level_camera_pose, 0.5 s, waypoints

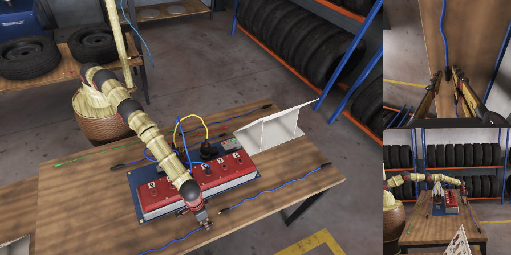R 77 1036 331, 26 96 -12, -39 22 89, 28. Base. Camera 1059, 1 75 66, 100 -1 0
R519759333526596488461522589028 B500500500

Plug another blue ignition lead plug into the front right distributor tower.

R519759333526596488461522589000
